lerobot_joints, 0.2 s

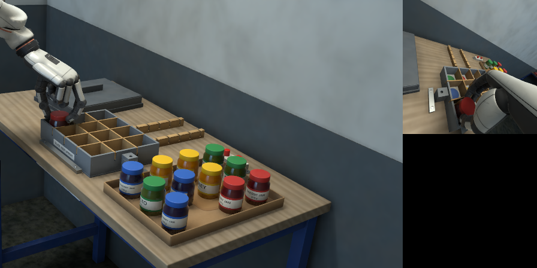R joints -41 -9 131 -64 66 83, 454 169 85, 3 -2 -100, 83 -55 3, 43, tips 21 33 176, 34 98 178, 9 97 178, -14 61 80, -31 60 72. Torso joints 401. Base. Camera 9 -1335 690, 49 79 -38, 87 -48 12
{"j1.pos": -40.9, "j2.pos": -9.4, "j3.pos": 131.5, "j4.pos": -64.5, "j5.pos": 65.9, "j6.pos": 82.8, "grip.pos": 32, "thumb_x.pos": 21.2, "thumb_y.pos": 32.8, "thumb_z.pos": 176.3, "index_x.pos": 33.8, "index_y.pos": 97.6, "index_z.pos": 177.6, "middle_x.pos": 9.1, "middle_y.pos": 97.5, "middle_z.pos": 177.6, "ring_x.pos": -14.2, "ring_y.pos": 60.8, "ring_z.pos": 79.9, "little_x.pos": -31.4, "little_y.pos": 59.7, "little_z.pos": 72.4, "t1.pos": 401.1, "forward.pos": 0.0, "left.pos": 0.0, "turn_left.pos": 0.0}

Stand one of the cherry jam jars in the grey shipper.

{"j1.pos": -40.8, "j2.pos": -9.4, "j3.pos": 131.6, "j4.pos": -64.5, "j5.pos": 65.8, "j6.pos": 82.9, "grip.pos": 33, "thumb_x.pos": 21.2, "thumb_y.pos": 31.6, "thumb_z.pos": 176.3, "index_x.pos": 33.8, "index_y.pos": 98.7, "index_z.pos": 177.6, "middle_x.pos": 9.1, "middle_y.pos": 98.5, "middle_z.pos": 177.6, "ring_x.pos": -14.6, "ring_y.pos": 60.4, "ring_z.pos": 80.0, "little_x.pos": -30.6, "little_y.pos": 59.3, "little_z.pos": 72.4, "t1.pos": 401.1, "forward.pos": 0.0, "left.pos": 0.1, "turn_left.pos": 0.0}
